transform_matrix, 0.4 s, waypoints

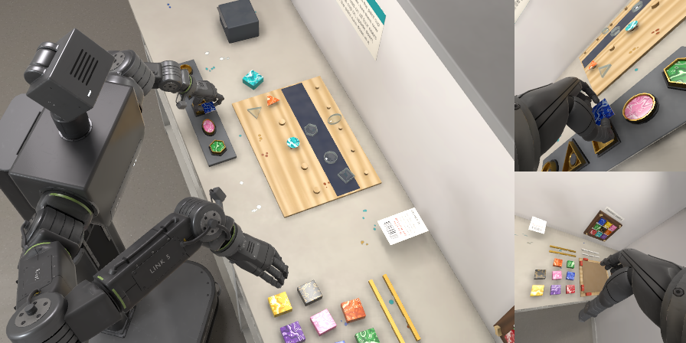R 473 -166 449, 0 0 -100, 100 0 0, 81, tips 13 -10 103, 18 89 104, 3 90 105, -11 90 102, -24 88 86. L 152 469 48, 1 0 -100, -83 -56 -1, 20, tips 14 -17 91, 14 -60 92, 6 -38 54, -8 -35 48, -18 -35 43. Base. Camera 598 -602 1531, -14 51 -85, 97 24 -2
right matrix: 0.001 1.000 -0.002 0.473 1.000 -0.001 0.000 -0.166 0.000 -0.002 -1.000 0.449; gripper: 0.081; thumb: 0.013 -0.010 0.103; index: 0.018 0.089 0.104; middle: 0.003 0.090 0.105; ring: -0.011 0.090 0.102; little: -0.024 0.088 0.086
left matrix: 0.559 -0.829 0.012 0.152 -0.829 -0.559 -0.002 0.469 0.008 -0.009 -1.000 0.048; gripper: 0.020; thumb: 0.014 -0.017 0.091; index: 0.014 -0.060 0.092; middle: 0.006 -0.038 0.054; ring: -0.008 -0.035 0.048; little: -0.018 -0.035 0.043
base: 0.000 0.000 0.000

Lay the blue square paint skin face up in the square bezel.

right matrix: 0.001 1.000 -0.003 0.473 1.000 -0.001 0.000 -0.166 0.000 -0.003 -1.000 0.450
left matrix: 0.560 -0.828 0.010 0.125 -0.828 -0.560 0.000 0.480 0.005 -0.008 -1.000 0.045; gripper: 0.005; thumb: 0.014 -0.020 0.089; index: 0.015 -0.056 0.090; ring: -0.009 -0.035 0.049; little: -0.018 -0.034 0.044
